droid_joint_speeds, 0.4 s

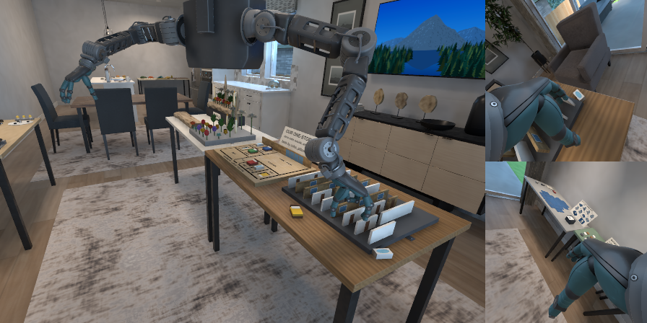R joints 78 110 -97 128 -116 39 -151, 391 -471 1207, 0 0 -100, 100 -1 0, 96, tips 15 -12 123, 21 106 124, 4 106 125, -13 107 122. L joints -8 79 -42 90 41 -68 146, 248 651 943, 1 0 -100, 42 -91 0, 77, tips 15 -1 125, 24 -93 126, 6 -93 126, -10 -40 66. Torso joints 619. Base. Camera 970 706 1366, -79 -48 -37, -52 85 2

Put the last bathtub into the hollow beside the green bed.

[0.00, 0.00, 0.00, 0.00, 0.01, 0.00, -0.01, 0.00, 0.000, 0.000, 0.000, 0.000, 0.000, 0.000, 0.000, 0.000, 0.000, 0.000, 0.000, 0.000, 0.29, -0.28, -0.06, -0.97, 0.29, 0.22, -0.50, 0.20, 0.000, 0.000, 0.000, 0.000, 0.000, 0.000, 0.000, 0.000, 0.000, 0.000, 0.000, 0.000, -0.001, 0.000, 0.000, 0.000]
